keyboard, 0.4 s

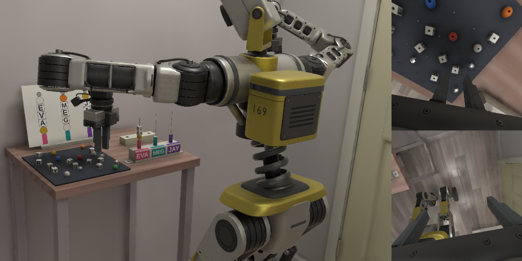R 246 230 1543, 0 100 0, 79 0 61, 110. L -261 450 1306, 0 100 0, 46 0 89, 25. Base. Camera 501, 2 28 96, 100 -6 0

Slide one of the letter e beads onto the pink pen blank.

L> a2 f9 s1 q1
